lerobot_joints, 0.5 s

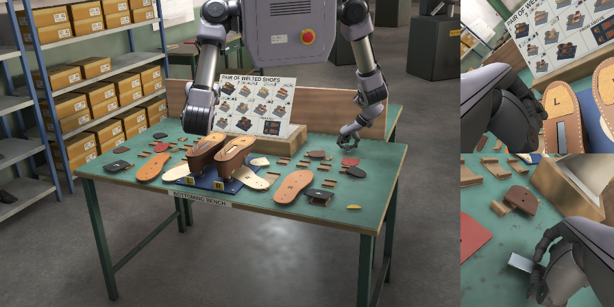R joints 8 21 62 61 -69 -93, 397 -350 3, 0 0 -100, 36 93 0, 5, tips 16 31 108, 22 58 110, 5 44 66, -11 40 59, -27 38 54. L joints -38 14 135 10 -50 0, 306 289 220, 16 1 -99, -97 18 -16, 0, tips 21 -44 80, 20 -45 124, 5 -43 75, -11 -40 66, -27 -38 60. Torso joints 662. Base. Camera -1450 257 837, 92 -3 -40, -6 -100 -7
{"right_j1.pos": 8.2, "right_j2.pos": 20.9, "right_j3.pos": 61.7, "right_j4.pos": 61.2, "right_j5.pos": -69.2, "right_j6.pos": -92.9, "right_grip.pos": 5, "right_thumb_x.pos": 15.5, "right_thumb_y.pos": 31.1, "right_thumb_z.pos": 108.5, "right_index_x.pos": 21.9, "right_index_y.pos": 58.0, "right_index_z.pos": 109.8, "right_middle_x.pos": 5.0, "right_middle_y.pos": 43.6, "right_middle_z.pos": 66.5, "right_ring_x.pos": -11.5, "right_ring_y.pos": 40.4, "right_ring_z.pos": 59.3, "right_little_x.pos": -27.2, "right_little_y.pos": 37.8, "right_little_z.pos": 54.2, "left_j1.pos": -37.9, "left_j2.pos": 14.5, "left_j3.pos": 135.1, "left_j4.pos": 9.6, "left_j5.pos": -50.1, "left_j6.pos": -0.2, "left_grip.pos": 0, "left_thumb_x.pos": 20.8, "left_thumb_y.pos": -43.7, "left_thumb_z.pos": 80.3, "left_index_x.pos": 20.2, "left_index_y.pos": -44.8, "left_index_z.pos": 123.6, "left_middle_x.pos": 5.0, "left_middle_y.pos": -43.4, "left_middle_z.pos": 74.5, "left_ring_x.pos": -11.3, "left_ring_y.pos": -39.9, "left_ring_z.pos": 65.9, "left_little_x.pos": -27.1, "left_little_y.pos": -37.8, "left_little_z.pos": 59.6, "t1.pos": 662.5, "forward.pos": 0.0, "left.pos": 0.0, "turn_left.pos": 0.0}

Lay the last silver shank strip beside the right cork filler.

{"right_j1.pos": 5.2, "right_j2.pos": 22.4, "right_j3.pos": 70.0, "right_j4.pos": 61.3, "right_j5.pos": -71.5, "right_j6.pos": -87.7, "right_grip.pos": 0, "right_thumb_x.pos": 15.9, "right_thumb_y.pos": 35.5, "right_thumb_z.pos": 106.7, "right_index_x.pos": 21.9, "right_index_y.pos": 53.6, "right_index_z.pos": 107.4, "right_middle_x.pos": 5.0, "right_middle_y.pos": 44.1, "right_middle_z.pos": 65.4, "right_ring_x.pos": -11.4, "right_ring_y.pos": 40.8, "right_ring_z.pos": 58.3, "right_little_x.pos": -27.2, "right_little_y.pos": 38.3, "right_little_z.pos": 53.1, "left_j1.pos": -37.9, "left_j2.pos": 14.4, "left_j3.pos": 135.1, "left_j4.pos": 9.6, "left_j5.pos": -50.1, "left_j6.pos": -0.3, "left_grip.pos": 0, "left_thumb_x.pos": 20.7, "left_thumb_y.pos": -44.0, "left_thumb_z.pos": 80.7, "left_index_x.pos": 20.3, "left_index_y.pos": -46.9, "left_index_z.pos": 123.9, "left_middle_x.pos": 5.0, "left_middle_y.pos": -43.8, "left_middle_z.pos": 74.6, "left_ring_x.pos": -11.2, "left_ring_y.pos": -39.9, "left_ring_z.pos": 65.8, "left_little_x.pos": -27.0, "left_little_y.pos": -37.8, "left_little_z.pos": 59.5, "t1.pos": 662.5, "forward.pos": -0.3, "left.pos": 0.0, "turn_left.pos": 0.0}
